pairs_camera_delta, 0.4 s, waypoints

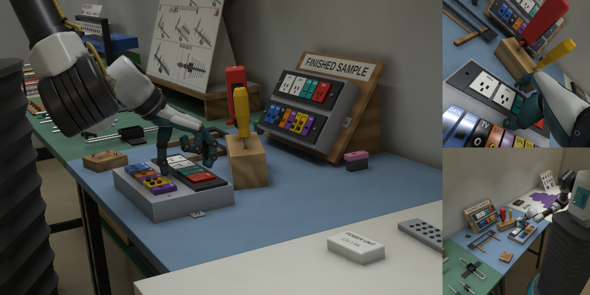R -71 36 1489, 11 96 25, 92 -19 35, 77, tips 15 1 124, 24 93 125, 6 93 125, -10 40 60, -22 40 54. Base. Camera 455, -10 -96 -25

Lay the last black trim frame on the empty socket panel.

position x=-1 y=-12 z=+0 thumb thumb_x=+0 thumb_y=+0 thumb_z=+0 index index_x=+0 index_y=+0 index_z=+0 middle middle_x=+0 middle_y=+0 middle_z=+0 ring ring_x=+0 ring_y=+0 ring_z=+4 little little_x=+0 little_y=-2 little_z=+5 | base forward=+0 left=+0 turn_left=+0.0
